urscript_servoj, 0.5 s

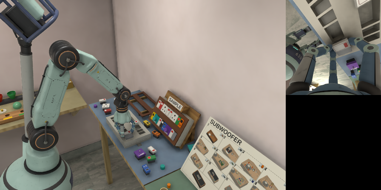R joints -8 8 124 -4 39 63, 346 47 860, -4 -2 -100, 62 -79 -1, 31, tips 0 -10 147, 43 26 146, -9 4 147. Torso joints 178. Base. Camera 60 -991 1735, 31 80 -51, 93 -38 -2
servoj([-0.1396, 0.1454, 2.1612, -0.0666, 0.6865, 1.0981])
rq_move(200)
set_thumb([0.000, -0.010, 0.147])
set_index([0.043, 0.026, 0.146])
set_middle([-0.009, 0.004, 0.147])
set_torso([0.178])
set_base([0.000, 0.000, 0.0000])

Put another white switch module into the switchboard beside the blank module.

servoj([-0.1396, 0.1446, 2.1588, -0.0651, 0.6932, 1.0978])
rq_move(222)
set_thumb([0.000, -0.007, 0.146])
set_index([0.030, 0.015, 0.146])
set_middle([-0.006, 0.009, 0.144])
set_base([0.000, 0.000, -0.0003])
